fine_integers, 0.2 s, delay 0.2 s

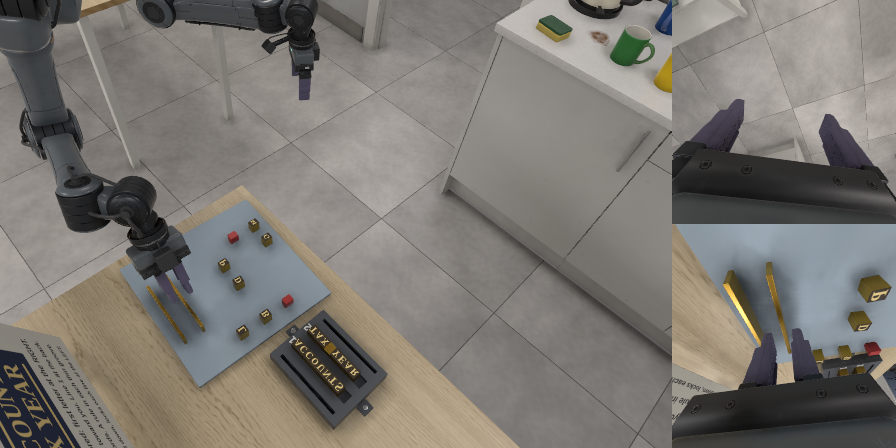R 196 -560 66, 19 -38 -91, 89 46 0, 22. L 545 18 75, 0 0 -100, 0 100 0, 94. Base. Camera 329 -1063 932, 19 56 -80, 97 -23 7
19645,-55950,6614,14312,23499,-3214,2227,54518,1818,7496,1,-31413,0,9400,0,0,0

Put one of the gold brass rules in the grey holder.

19608,-55971,6118,14345,23511,-3194,2227,54522,1803,7473,1,-31417,0,9400,20,12,1
